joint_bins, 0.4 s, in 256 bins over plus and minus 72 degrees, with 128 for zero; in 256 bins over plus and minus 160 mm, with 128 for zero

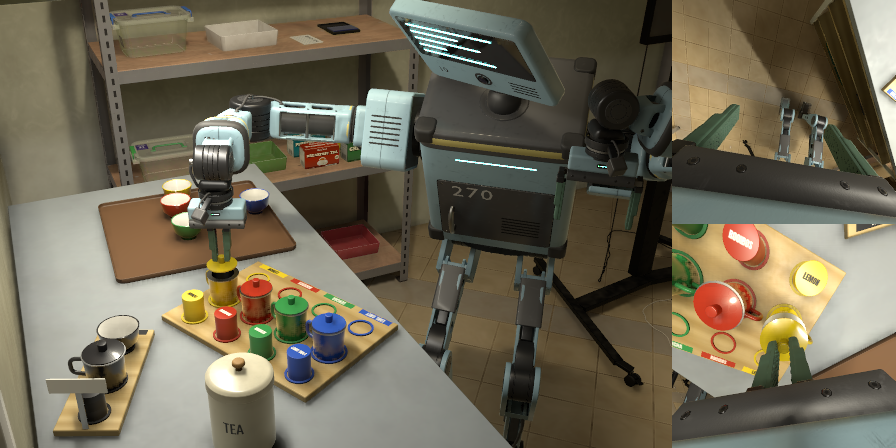R joints -40 101 76 97 94 -93 -1, 470 -510 889, 0 0 -100, 32 -95 0, 14. L joints 149 48 -82 119 -60 105 -104, 391 203 1058, 0 0 -100, 0 -100 0, 110. Torso joints 326. Base. Camera 1640 151 1654, -84 -29 -46, -33 94 0

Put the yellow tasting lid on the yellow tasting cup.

126 128 125 128 128 133 127 19 128 128 128 128 128 128 128 255 128 128 128 128
